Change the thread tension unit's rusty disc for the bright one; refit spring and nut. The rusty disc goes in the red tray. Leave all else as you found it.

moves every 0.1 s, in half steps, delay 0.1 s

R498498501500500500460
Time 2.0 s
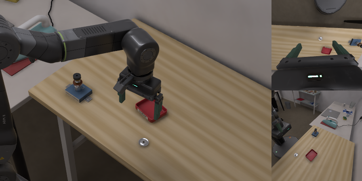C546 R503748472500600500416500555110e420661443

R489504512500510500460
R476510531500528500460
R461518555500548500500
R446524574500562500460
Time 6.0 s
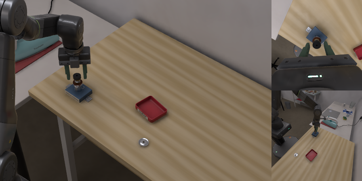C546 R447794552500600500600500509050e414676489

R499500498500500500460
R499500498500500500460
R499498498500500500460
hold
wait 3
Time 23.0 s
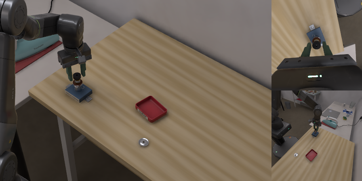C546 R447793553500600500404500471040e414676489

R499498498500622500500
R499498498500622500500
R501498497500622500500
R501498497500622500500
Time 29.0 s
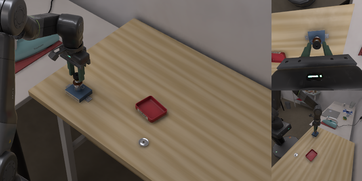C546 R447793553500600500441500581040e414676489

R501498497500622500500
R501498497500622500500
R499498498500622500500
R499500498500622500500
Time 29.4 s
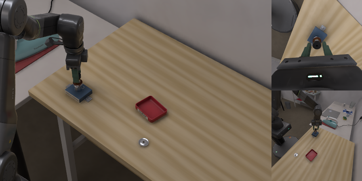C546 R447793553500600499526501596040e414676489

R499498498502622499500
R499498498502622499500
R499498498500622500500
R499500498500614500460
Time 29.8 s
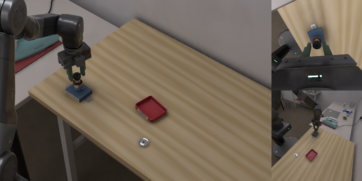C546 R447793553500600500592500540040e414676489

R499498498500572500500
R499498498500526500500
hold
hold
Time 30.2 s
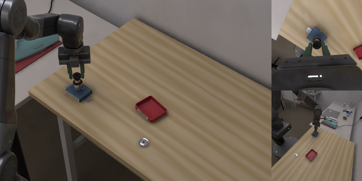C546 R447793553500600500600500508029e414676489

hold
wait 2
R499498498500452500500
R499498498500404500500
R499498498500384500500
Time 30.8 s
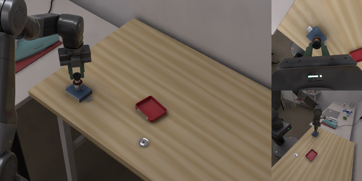C546 R447793553500600500591500541029e414676489

R499498498500382500500
R499498498500380500500
R499498498500380500500
R499498498500382500500
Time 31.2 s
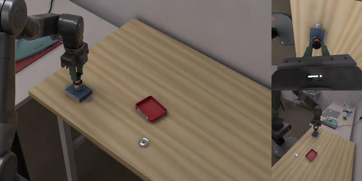C546 R447793553500600500527500596029e414676489

R499498498500382500500
R499498496500382500500
R499498496500380500500
R499498496500380500500
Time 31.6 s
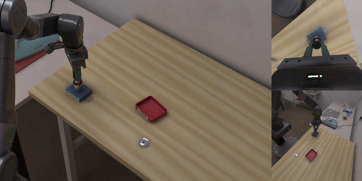C546 R447793553500600500443500582029e414676489

R499498496500382500500
R499498496500382500500
R499498496500382500500
R499498496500382500500
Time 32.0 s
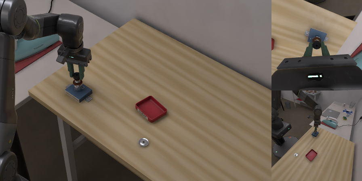C546 R447793553500600500400500510029e414676489

R499498496500380500500
R499498496500380500500
R499498496500382500500
R501496496500382500500
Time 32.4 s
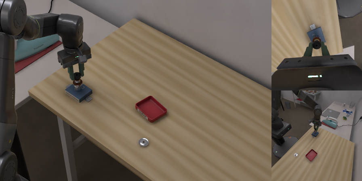C546 R447793553500600500429500430029e414676489

R501496496498382501500
R501496496500382500500
R501494497500380500500
R501494497500380500500
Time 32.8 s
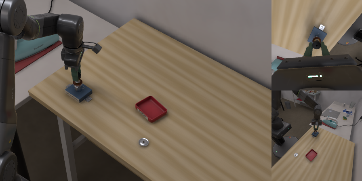C546 R447793553500600500508500400029e414676489

R501494497500382500500
R501492497500382500500
R499492498500390500500
R499498498500430500500
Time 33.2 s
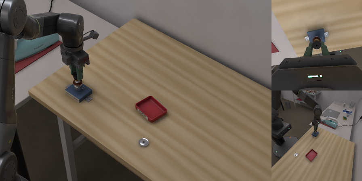C546 R447792553500600500580500440029e414676488

R499500498500472500500
hold
hold
R499494498
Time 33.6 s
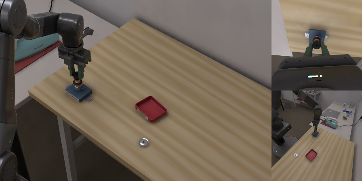C546 R447792553500600500587500451029e414676488

R499488498
R499482498
R505480496500504500500
R529480491500516500500
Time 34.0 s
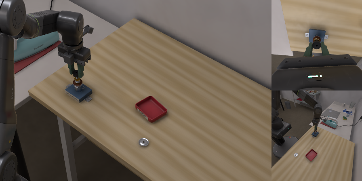C546 R447789553500600500586500450029e413675487

R556484486500532500500
R580504482500546500500
R590528479500550500500
R580558482500544500500
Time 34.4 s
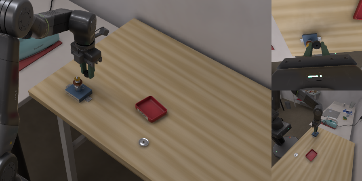C546 R462790550499600500568500427029e421677488

R561576487499536498500
R535584491499522498500
R515578493501510497500
R503560497
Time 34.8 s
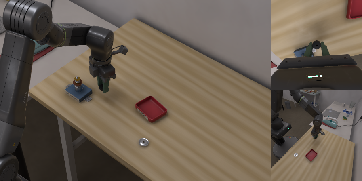C546 R471807548500600500553500415029e429685496

R499538498
R499522498
R499512498500500500518
hold
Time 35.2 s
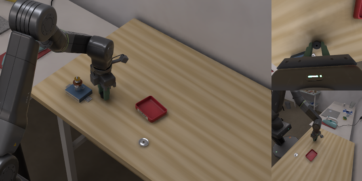C546 R472814548500600500553500415029e431688498

hold
R499498498
hold
hold
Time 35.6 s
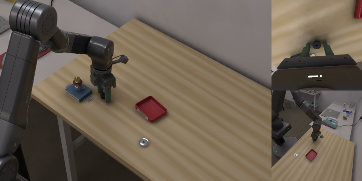C546 R472814548500600500553500415047e431688499

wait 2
R499474498
R497448499
R490422501500498500500
R480408504500496500494
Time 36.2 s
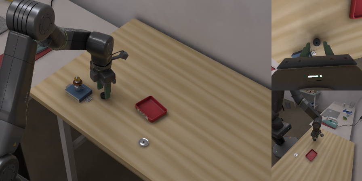C546 R471804548500600500554500416047e428683494

R458408507500490500500
R435424513500486500500
R414448515500482500500
R409470517501480502500
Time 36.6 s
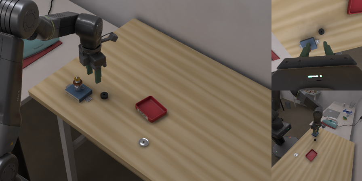C546 R458788550501600500561500421041e418675486

R427508513501484502500
R452544509500490500500
R478554503
R493544498
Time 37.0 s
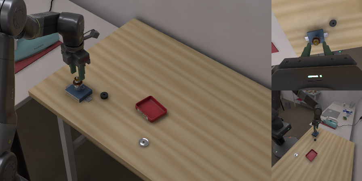C546 R447794553501600500568499427041e414677490

R499526498501500502500
R499514498
hold
hold
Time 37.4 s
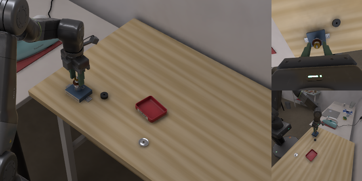C546 R447799553500600500568500427041e415678492

R501500497500500500460
hold
hold
hold
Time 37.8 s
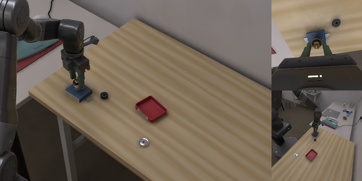C546 R447799553500600500568500427021e415678492

hold
R499498498
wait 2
R499490498
R499482498
R499472498
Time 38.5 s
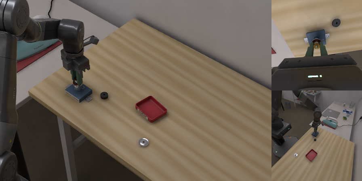C546 R447798553500600500568500427021e414678491

R499466498
R501464497
R504464501
R526468510500504500500
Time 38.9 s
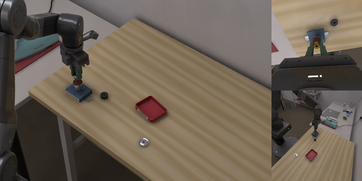C546 R447790553500600500568500427021e414675487

R552478523500508500500
R574504533500512500500
R582530539500514500500
R572560535500512500500
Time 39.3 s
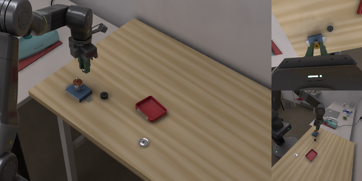C546 R459789558499600500563500422021e421681494

R554578525501508497500
R532584513501506497500
R514578506
R504560501
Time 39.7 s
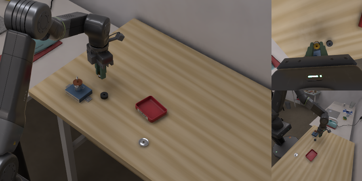C546 R469806564500600499558500419021e428692504

R499540498
R499522498
R499512498500500500520
hold
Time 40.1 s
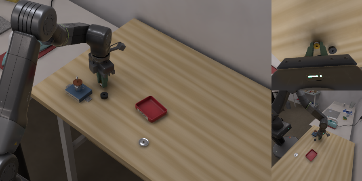C546 R469814564500600500558500419021e429695506

R499500498
hold
hold
hold
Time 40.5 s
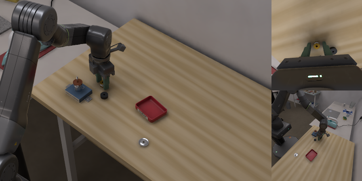C546 R469814564500600499558500419041e429695506

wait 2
R499474498
R497446497
R492418494502498499500
R482404489500496500511
R460408479500494500500
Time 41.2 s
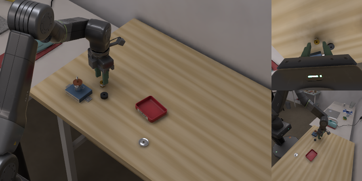C546 R468802563500600500559500419041e425687499

R438424470500490500500
R418446459500486500500
R414472456500486500500
R435518466500490500500
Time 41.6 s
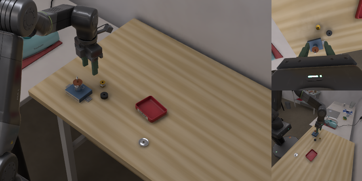C546 R454787556501600500565500424052e415676488

R462554481499494503500
R485564492
R496548495
R499530496
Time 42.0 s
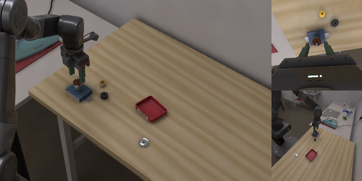C546 R447798553500600499568500427052e415678492

R499514498
hold
hold
R501498497502500499460
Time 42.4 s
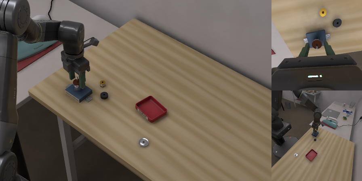C546 R447801553500600500568500427052e415679493

R499500498500500500460
R499500498500500500460
hold
R499498498500500500465
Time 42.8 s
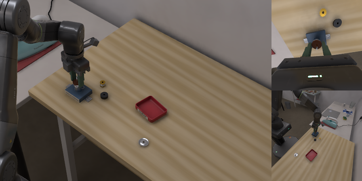C546 R447801553500600500568500427034e415679493

hold
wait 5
R501490497
R501480497
R499468498
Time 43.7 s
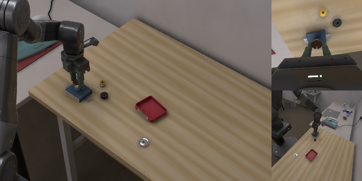C546 R447800553500600500568500427034e415678492

R499460498
R499456498
R503458497
R524464490500504500500
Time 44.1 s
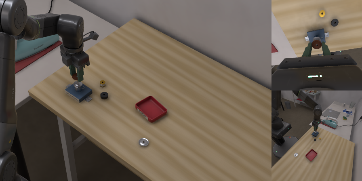C546 R447791553500600500568500427034e414675488

R549472482500510500500
R574492474500516500500
R586510468500520500500
R594520465500520500500
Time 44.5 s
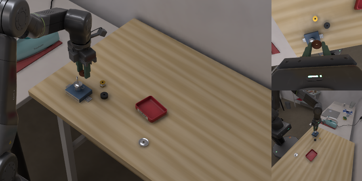C546 R459788549499600500562500421034e420675486

R594520465499520498500
R594518465499520498500
R592518466501520497500
R594520465502520499500
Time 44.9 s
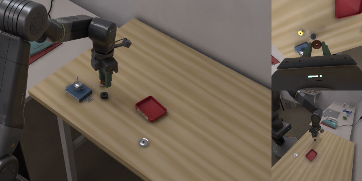C546 R481793541500600500547500412034e431679486

R594520465500520500500
R592520466499520498500
R592518466499520498500
R591518469499520498500
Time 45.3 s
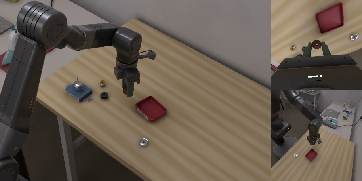C546 R499797535500600500536500407034e443685487

R587520470500518500500
R566522477500514500500
R543520482500510500500
R518514492
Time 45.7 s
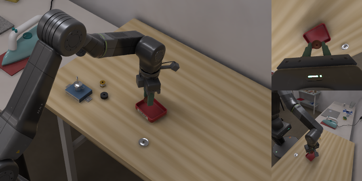C546 R515802529499600500524500403034e453691487

R503508497
hold
hold
hold
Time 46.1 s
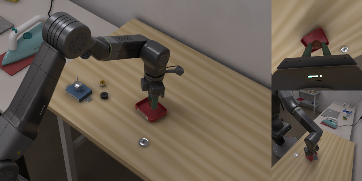C546 R517803529499600500523500403034e454692487

hold
hold
R498500501
R496500501
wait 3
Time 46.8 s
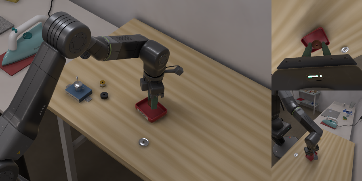C546 R517804529499600500523500403034e453692487

R491516505
R482534510
R486542509
R494534502
